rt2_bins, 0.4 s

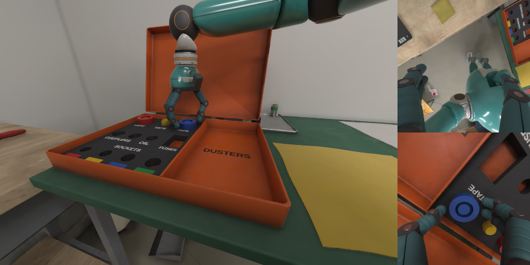R 484 -304 946, 0 -1 -100, 24 97 0, 63, tips 0 -41 145, 12 40 146, -12 40 146. L 290 234 1352, 0 0 -100, 0 -100 0, 126, tips 0 75 145, 12 -74 147, -12 -74 147. Base. Head -43 23. Camera 176 -63 1070, 67 -63 -39, -68 -73 0

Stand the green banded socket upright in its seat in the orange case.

0 127 128 142 128 128 128 149 128 132 128 128 124 128 128 124 128 128 128 128 128 128 128 0 128 128 128 128 128 128 128 128 128 128 128 128 128 128
